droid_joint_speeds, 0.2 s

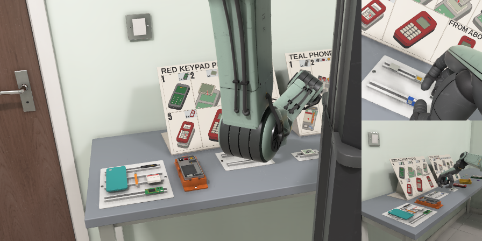R joints 108 2 92 33 -74 -41, 69 -463 847, 20 9 -98, 39 -92 0, 9, tips 22 36 128, 24 77 131, 8 52 89, -13 48 80. Torso joints 772. Base. Camera 8 562 1350, 27 -89 -37, -96 -26 -6

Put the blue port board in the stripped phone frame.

[0.02, 0.04, -0.11, 0.00, 0.05, -0.07, 0.91, 0.000, 0.000, 0.000, 0.000, 0.000, 0.000, 0.000, 0.000, 0.000, 0.000, 0.000, 0.000, 0.000, 0.000, 0.000, 0.00]
